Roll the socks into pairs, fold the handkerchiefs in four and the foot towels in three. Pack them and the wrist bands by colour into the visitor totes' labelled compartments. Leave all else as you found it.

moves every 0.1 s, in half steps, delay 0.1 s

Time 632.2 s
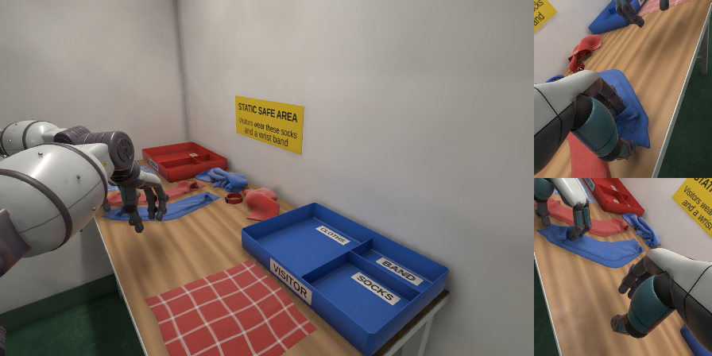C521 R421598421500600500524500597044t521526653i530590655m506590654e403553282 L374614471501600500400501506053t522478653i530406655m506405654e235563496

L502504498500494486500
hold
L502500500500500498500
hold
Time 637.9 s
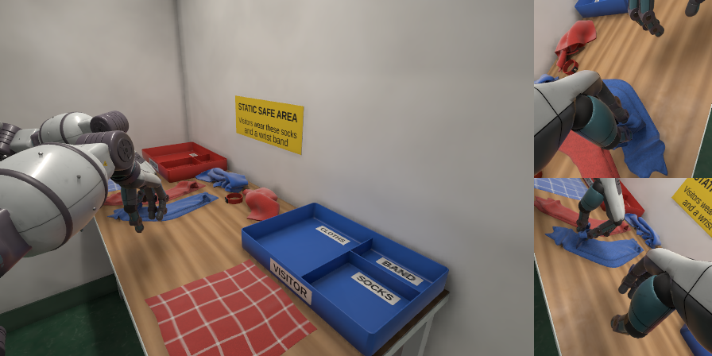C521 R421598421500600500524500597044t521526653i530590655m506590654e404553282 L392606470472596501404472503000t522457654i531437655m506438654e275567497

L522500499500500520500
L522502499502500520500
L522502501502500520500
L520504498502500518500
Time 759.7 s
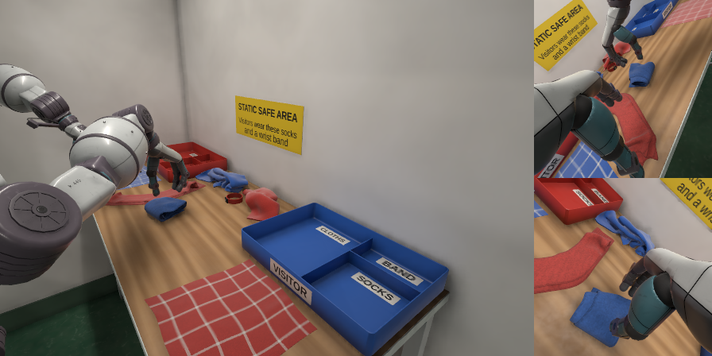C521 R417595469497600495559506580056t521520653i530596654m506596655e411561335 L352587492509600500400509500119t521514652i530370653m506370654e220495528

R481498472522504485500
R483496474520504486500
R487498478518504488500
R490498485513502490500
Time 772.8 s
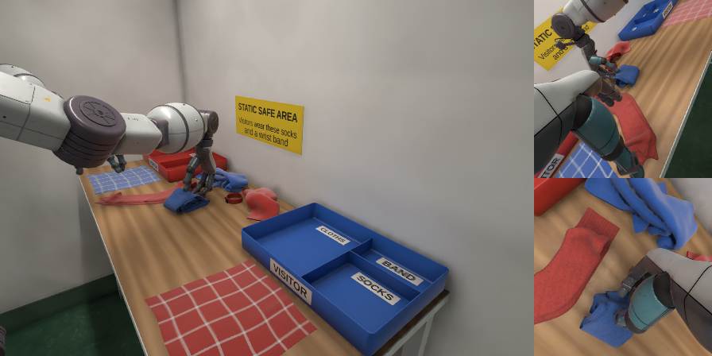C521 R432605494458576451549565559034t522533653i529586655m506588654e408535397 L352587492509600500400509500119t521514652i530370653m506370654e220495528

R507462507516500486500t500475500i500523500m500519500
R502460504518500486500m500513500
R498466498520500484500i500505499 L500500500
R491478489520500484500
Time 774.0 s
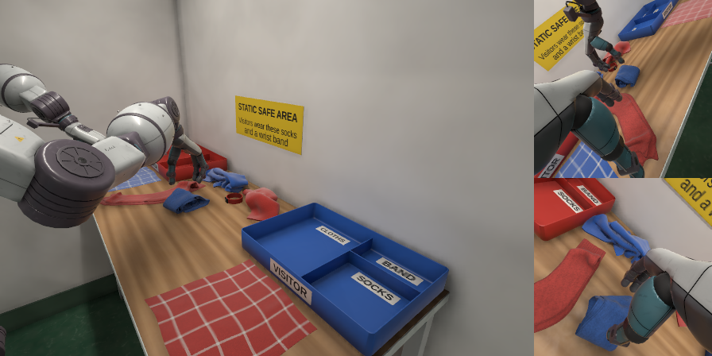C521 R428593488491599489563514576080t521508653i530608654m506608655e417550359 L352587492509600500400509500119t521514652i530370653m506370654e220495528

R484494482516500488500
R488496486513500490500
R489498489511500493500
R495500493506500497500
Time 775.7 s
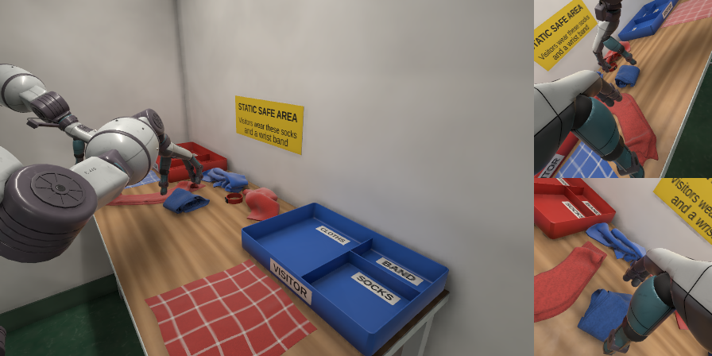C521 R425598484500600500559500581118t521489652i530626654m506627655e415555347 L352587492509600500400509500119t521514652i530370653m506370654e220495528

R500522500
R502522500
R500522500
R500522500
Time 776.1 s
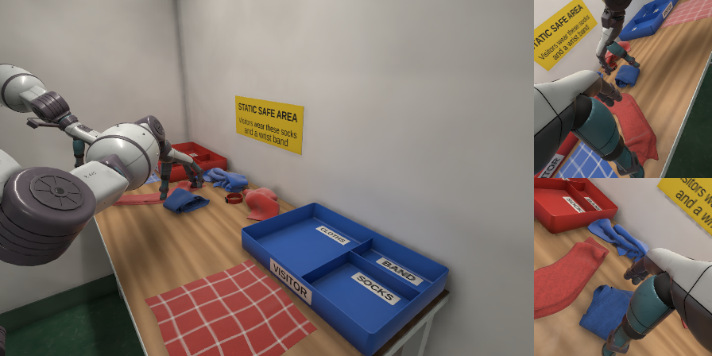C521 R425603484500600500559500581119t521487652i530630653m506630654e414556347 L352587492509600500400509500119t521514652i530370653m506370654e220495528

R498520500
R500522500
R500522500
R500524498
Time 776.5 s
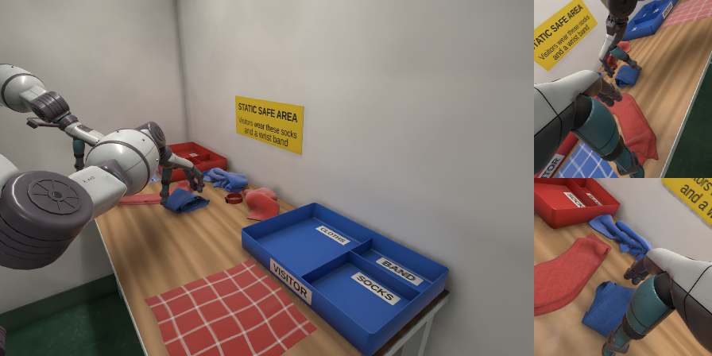C521 R425607484500600500559500581119t521487652i530630653m506630654e413557346 L352587492509600500400509500119t521514652i530370653m506370654e220495528

R500522498
R500522500
R500520500
R500518500
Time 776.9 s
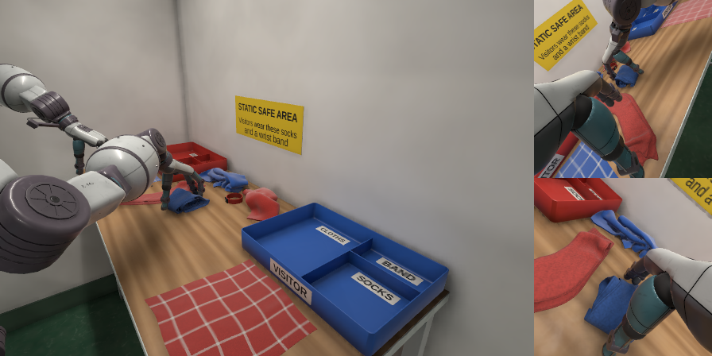C521 R425612484500600500559500581119t521487652i530630653m506630654e412559346 L352587492509600500400509500119t521514652i530370653m506370654e220495528

R500512500
R500508500
R500506500
hold
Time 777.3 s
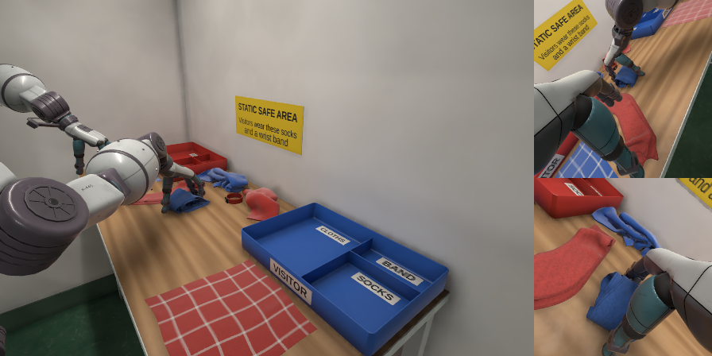C521 R425614484500600500559500581119t521487652i530630653m506630654e411560346 L352587492509600500400509500119t521514652i530370653m506370654e220495528

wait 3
Rt500506501i500495501m500497500
Rt500510501i500492501m500494500
Rt500512501i500490501m500491500
R500500502t500511500i500490500m500490500
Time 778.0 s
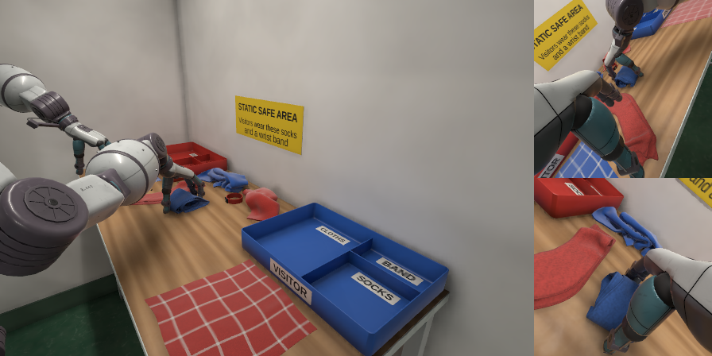C521 R425614484500600500559500581106t521497653i530621655m506624654e411560346 L352587492509600500400509500119t521514652i530370653m506370654e220495528

Rt500510500i500490500m500489500
Rt500510500i500490500m500489500
Rt500511500i500490500m500489500
Rt500511500i500490500m500489500
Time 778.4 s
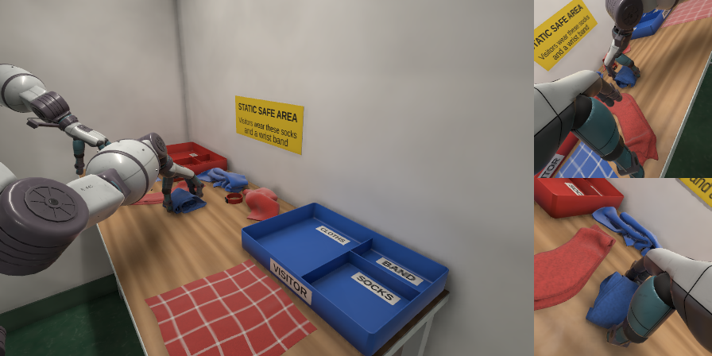C521 R425614484500600500559500581079t521509653i530608655m506611654e411560346 L352587492509600500400509500119t521514652i530370653m506370654e220495528

Rt500511500i500489500m500489500
Rt500510500i500489500m500489500
Rt500509500i500489500m500489500
Rt500508500i500489500m500489500
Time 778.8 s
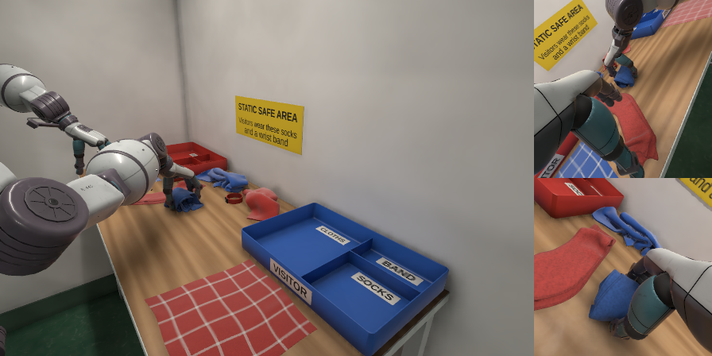C521 R425614484500600500559500581053t521522653i530594655m506597654e411560346 L352587492509600500400509500119t521514652i530370653m506370654e220495528

Rt500509500i500489500m500489500
Rt500509500i500489500m500489500
Rt500510500i500494500m500489500
Rt500505500i500494500m500495500
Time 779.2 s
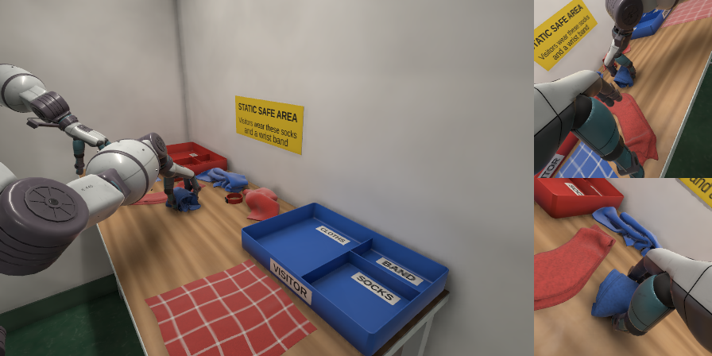C521 R425614484500600500559500581031t521531654i530582655m506583655e411560346 L352587492509600500400509500119t521514652i530370653m506370654e220495528

Rt500505500m500495500
Rt500502499i500497499m500499499
Rt501514496i500490497m500494498
Rt502524493i500484495m500491497
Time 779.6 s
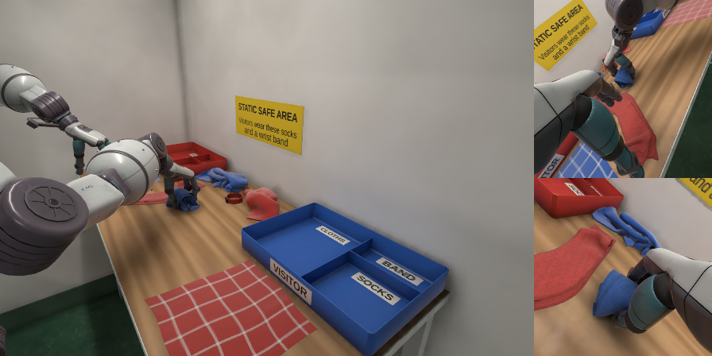C521 R425614484500600500559500581023t521535653i530578654m506580654e411560346 L352587492509600500400509500119t521514652i530370653m506370654e220495528

hold
Rt502517495i500489496m501494498
Rt502514496i499491497
R502500500t501511497i499492498m500496499
Rt501509498i499494498m500497499
R502500502t501507499i500495499
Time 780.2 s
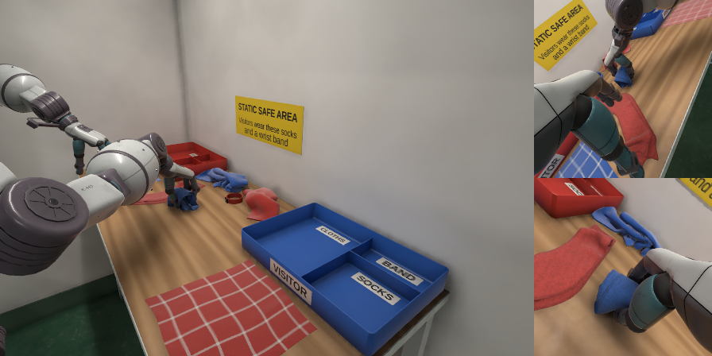C521 R426614484500600500559500581017t521539652i530575654m506578654e411560346 L352587492509600500400509500119t521514652i530370653m506370654e220495528

Rt501505499i500495499m500497500
R500500502500498500500t501504499i500497499m500498500
Rt501504499i500497499
R502500500t501503499
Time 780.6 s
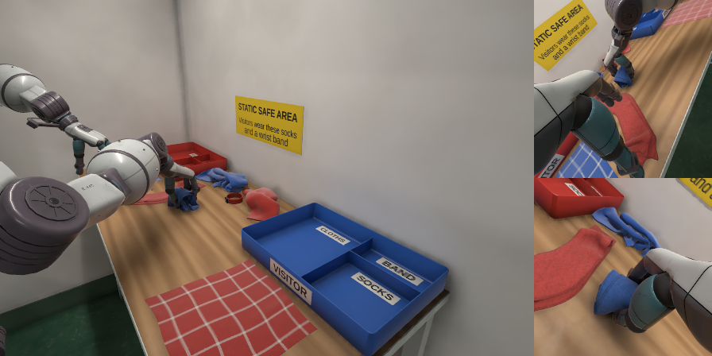C521 R426614484500600500558500581020t521536653i530576654m506577655e411559347 L352587492509600500400509500119t521514652i530370653m506370654e220495528

Rt500503500i500498500
R502500502t500503500m500499500
hold
hold
hold
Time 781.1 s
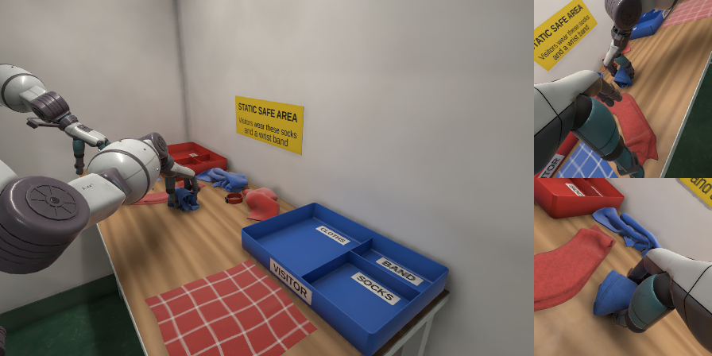C521 R426614485500600500558500581022t521535654i530577655m506578655e411559347 L352587492509600500400509500119t521514652i530370653m506370654e220495528

R502500502t500503499
hold
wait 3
R502500502
hold
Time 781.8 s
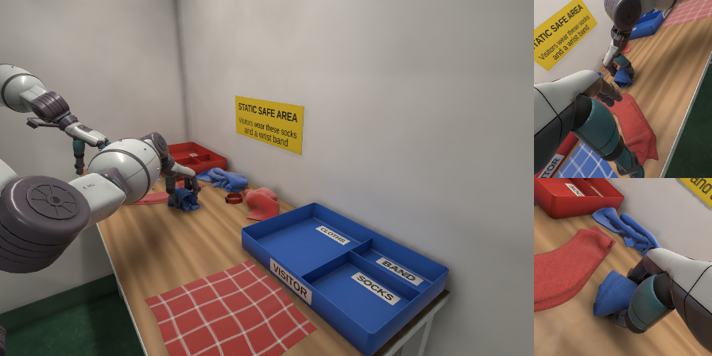C521 R426614485500600500558500581022t521534653i530576655m506578655e411559347 L352587492509600500400509500119t521514652i530370653m506370654e220495528

hold
hold
R500498502
R502498502
hold
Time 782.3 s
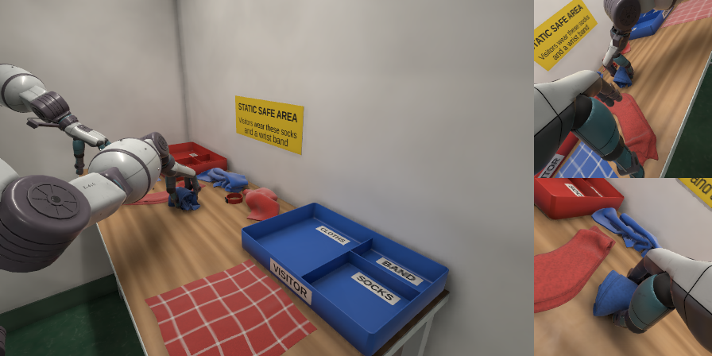C521 R426614485500600500558500581022t521534653i530576655m506578655e411559348 L352587492509600500400509500119t521514652i530370653m506370654e220495528

hold
hold
R500500502
R502500502
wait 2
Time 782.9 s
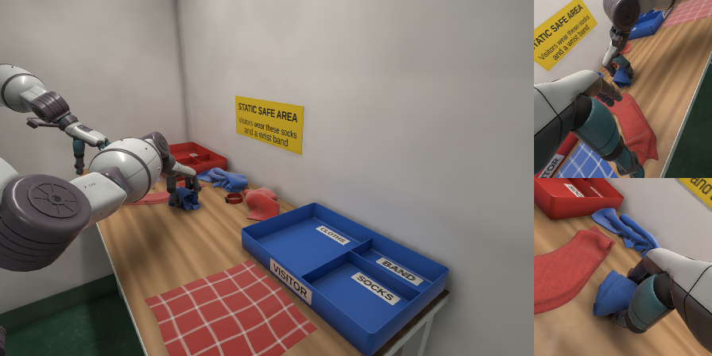C521 R427614486500600500558500581022t521534653i530576655m506578655e411559348 L352587492509600500400509500119t521514652i530370653m506370654e220495528

hold
R500500502
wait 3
Rt501507499i500495499m500497499
Rt502517496i500489497m500494498
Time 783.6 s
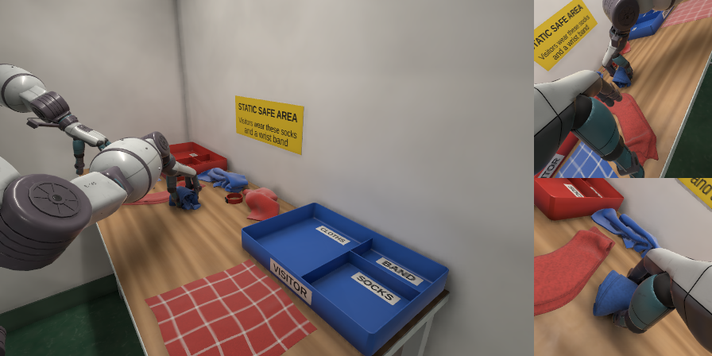C521 R427614486500600500558500581022t521534653i530576655m506578655e411559348 L352587492509600500400509500119t521514652i530370653m506370654e220495528

Rt503528491i499483493m501491496
Rt503533488i499480491m501489495
Ri499480492
Ri500481493
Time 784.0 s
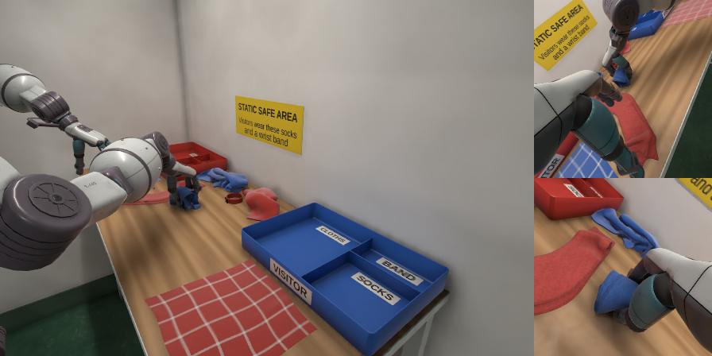C521 R427614486500600500558500581014t521540652i530574654m506576654e411559348 L352587492509600500400509500119t521514652i530370653m506370654e220495528

hold
hold
Ri499480492m500489496
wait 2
R502488498e508492497
R502476498e512488497
R502462498500502498500e512486497
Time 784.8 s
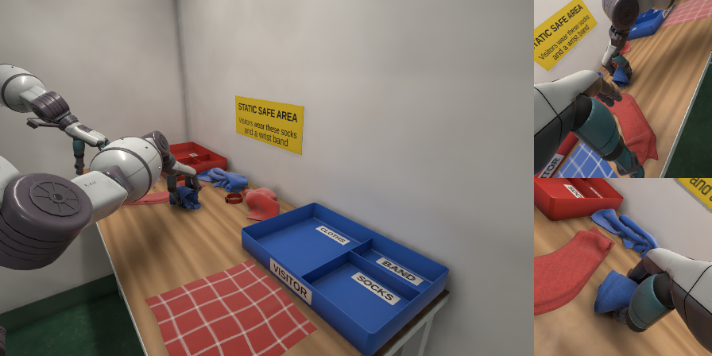C521 R427611486500600500558500581014t521540652i530573654m506576654e413558348 L352587492509600500400509500119t521514652i530370653m506370654e220495528

R500458498
R502450496500502500500
R504448497
R504448497500502500500t504529490i499481493
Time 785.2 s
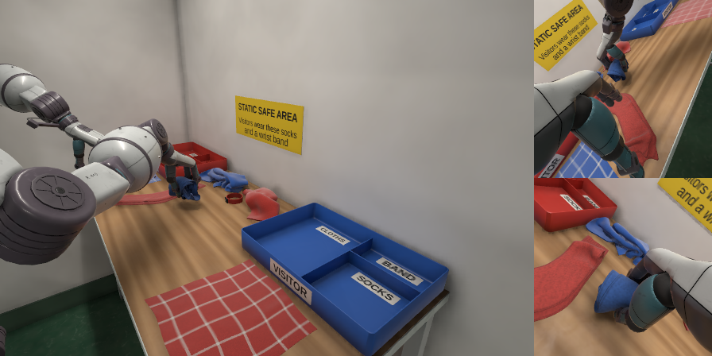C521 R427602485500600500560499580014t521540652i530573654m506576654e415555348 L352587492509600500400509500119t521514652i530370653m506370654e220495528

R502450496500502500500
R502454496
R502460498500502500500
R502468498t503528490
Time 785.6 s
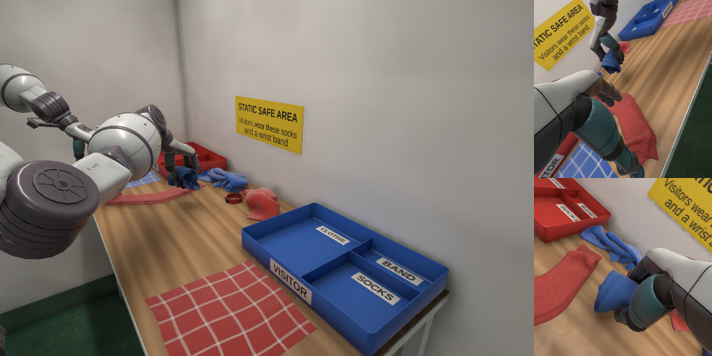C521 R428592484501600501561499579014t521540653i530574655m506576654e417553348 L352587492509600500400509500119t521514652i530370653m506370654e220495528

R500476500t503527490i499481493
Rt503526491i499482493m501490496e508490503
R500496500
hold
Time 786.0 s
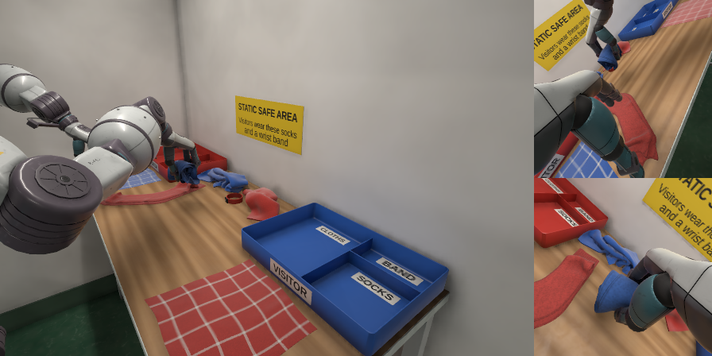C521 R428589484501600501561499579015t521540653i529574655m506576654e418551348 L352587492509600500400509500119t521514652i530370653m506370654e220495528

hold
R514500486500502500500t503525491
R532498472
R550500456500504500500
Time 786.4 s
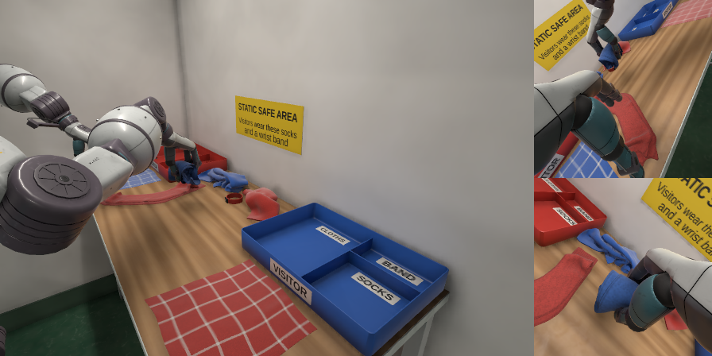C521 R431589481501600500562499579015t521540653i529574655m506576654e419551345 L352587492509600500400509500119t521514652i530370653m506370654e220495528

R561500445500506500500t503526491
R566500439e517484442
R568498438500504502500e519478440
R570496436500506500500
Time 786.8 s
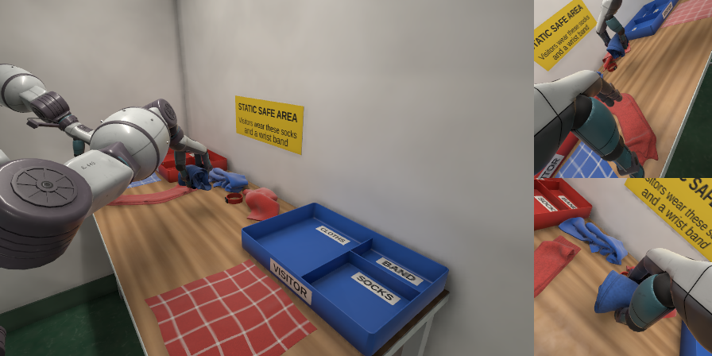C521 R444588469500600500564499577015t520540653i529574655m506576654e422548334 L352587492509600500400509500119t521514652i530370653m506370654e220495528

R570500436500506500500
R570500436498506500500t504526491
R572498436498506500500
R570498438500506500500
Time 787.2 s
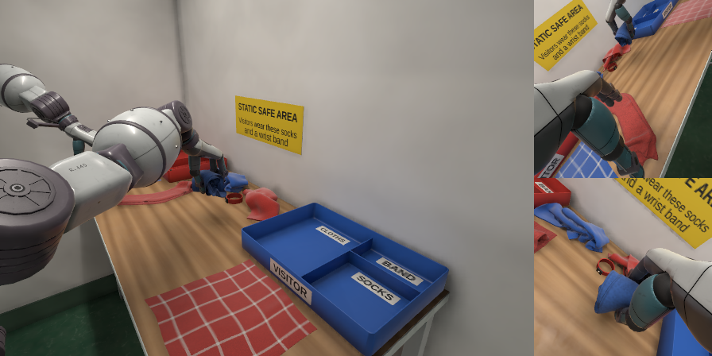C521 R459588456501600500568500574015t520540653i529574655m506576654e424544322 L352587492509600500400509500119t521514652i530370653m506370654e220495528

R568502436e510476447
R570500434500506500500e510474449
R570498436500506500500e508476453
R568498438500506500500e503478456
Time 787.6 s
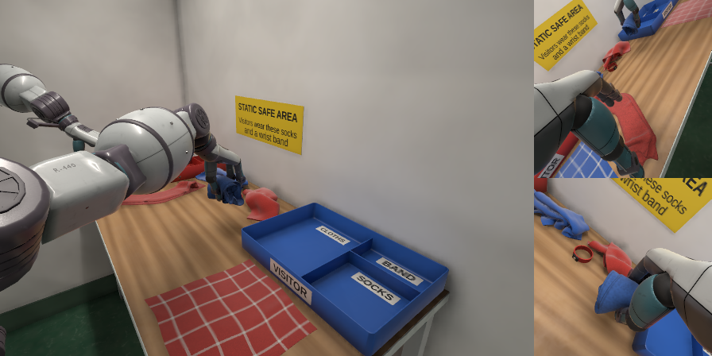C521 R473588442500600500570500571014t520540653i529573655m506576655e426539311 L352587492509600500400509500119t521514652i530370653m506370654e220495528

R570500436500506500500
R572498436500506500500
R570500436500506500500
R568500436
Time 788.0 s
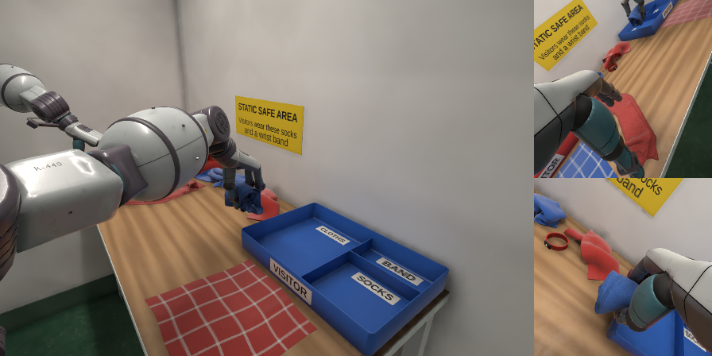C521 R488588429500600500573500568014t519540653i529573654m506576655e426535303 L352587492509600500400509500119t521514652i530370653m506370654e220495528

R570500436500506500500
R570500438500506500500
R570500436498506500500e505478474
R570498436500506498500e505476474
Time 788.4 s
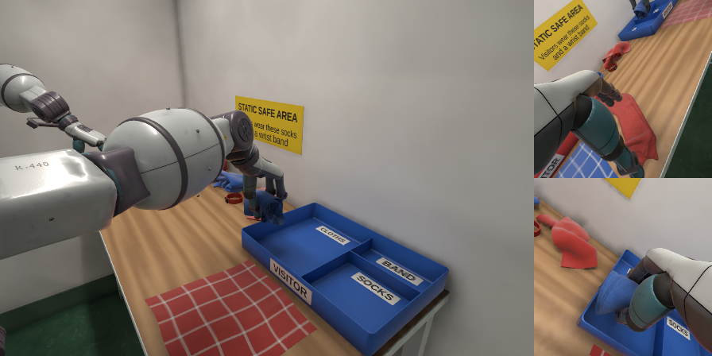C521 R502588415500600500575501566014t519540653i529573654m506576655e427531297 L352587492509600500400509500119t521514652i530370653m506370654e220495528

R570498436500506498500
R570496436500506498500
R568498436500506500500
R570500436500506500500
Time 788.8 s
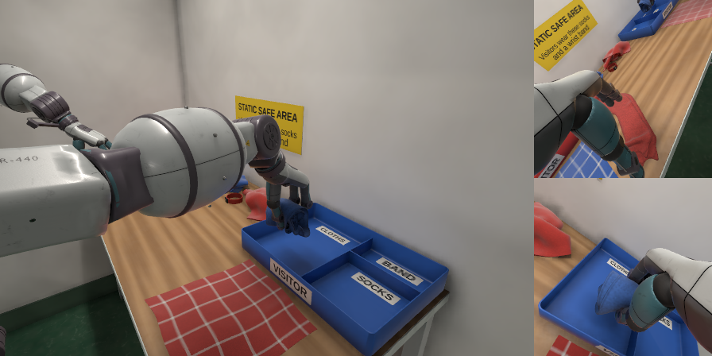C521 R516587402500600500578500563014t519540653i529573654m506576655e427528294 L352587492509600500400509500119t521514652i530370653m506370654e220495528

R570500436
R570500438498506498500
R570500438
R568506438500506500500
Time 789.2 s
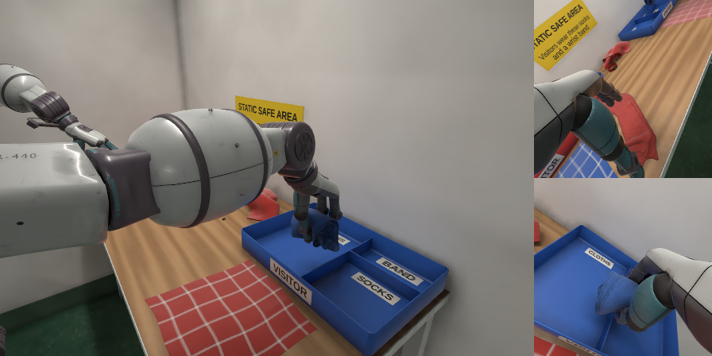C521 R531587389500600500580500560014t519540653i529573654m506576655e428526294 L352587492509600500400509500119t521514652i530370653m506370654e220495528

R566514438i500483494
R561526443
R557534448e509498523
R543544461498502498500t505525492
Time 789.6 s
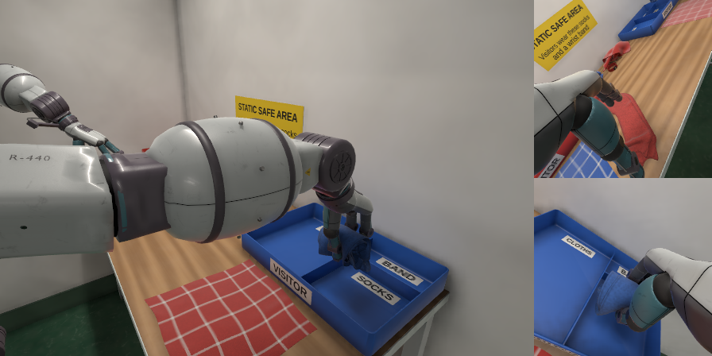C521 R544592376499600500581501559014t519540653i530573655m506576655e430525298 L352587492509600500400509500119t521514652i530370653m506370654e220495528

R531544474
R514544486
R505536495i499484494
R500522500t505525492
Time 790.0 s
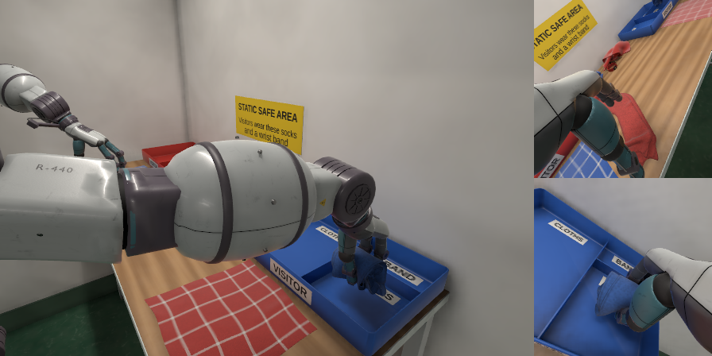C521 R548601373500600500581501559015t518539653i530572654m506576655e430528302 L352587492509600500400509500119t521514652i530370653m506370654e220495528

hold
Ri499485494
Rt506524492
hold
hold
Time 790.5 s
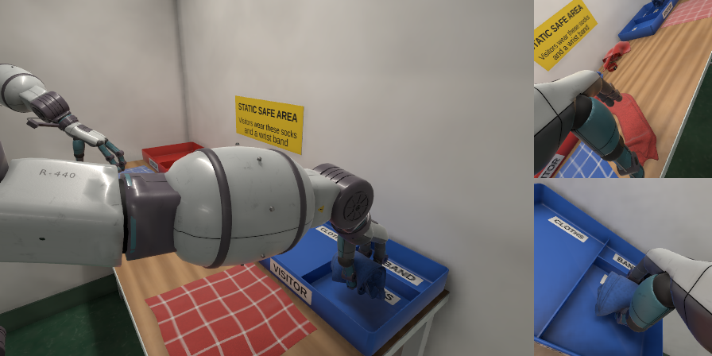C521 R548602373500600499581500558015t518539653i530572654m506576655e430528303 L352587492509600500400509500119t521514652i530370653m506370654e220495528

R500500500t505525492
R500502500i500484494
hold
Rt506525492
Ri499485494
hold
R500502500
R500506502
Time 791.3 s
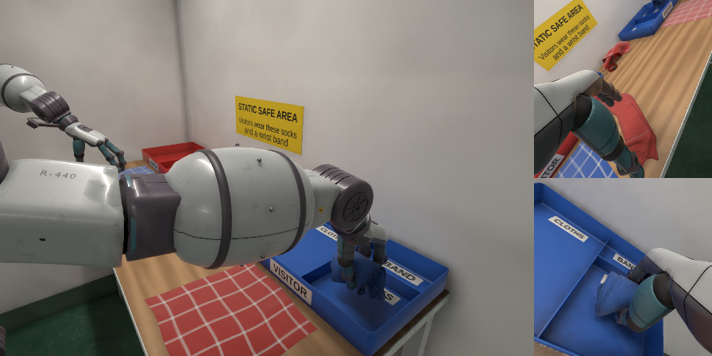C521 R548602373500600499581500558015t518539653i531572654m506576655e430528303 L352587492509600500400509500119t521514652i530370653m506370654e220495528

R500510502
R500512502
R500512502
R500512502
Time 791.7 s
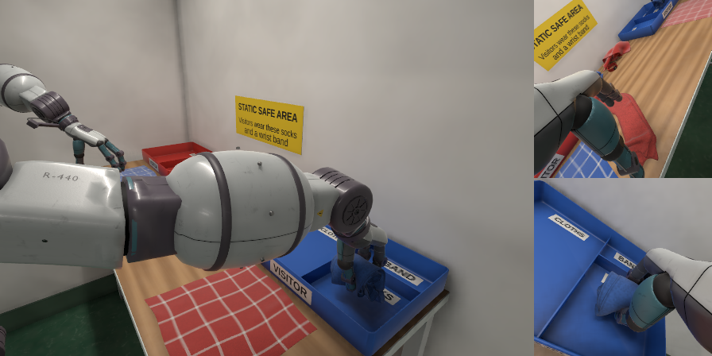C521 R548605373500600499581500558015t518539653i531572654m506576655e430529304 L352587492509600500400509500119t521514652i530370653m506370654e220495528

R500512502
R500512502
R500512502502498500500
R500512500
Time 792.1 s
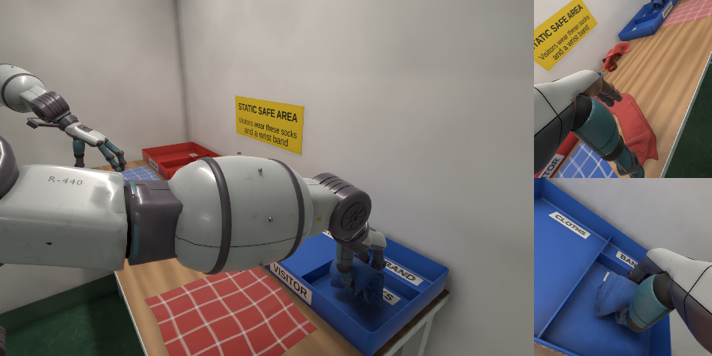C521 R548607374500600500581500559015t518539653i531572654m506576655e430530306 L352587492509600500400509500119t521514652i530370653m506370654e220495528

R500512500500500500500
R500512500
R498510500
R496510498
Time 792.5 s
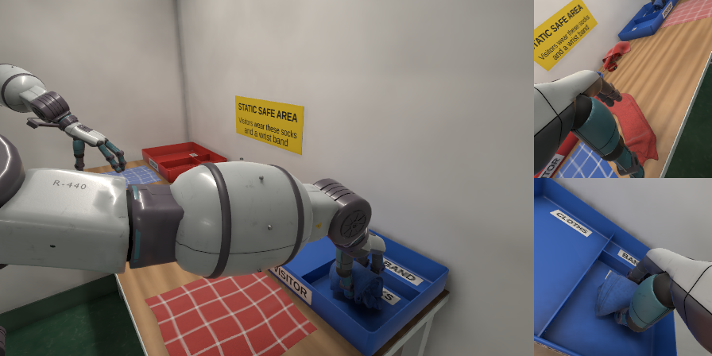C521 R548609374500600500581500559015t518539653i531572654m506576655e429531307 L352587492509600500400509500119t521514652i530370653m506370654e220495528

R496510498
R497512496
R495510495
R494510497
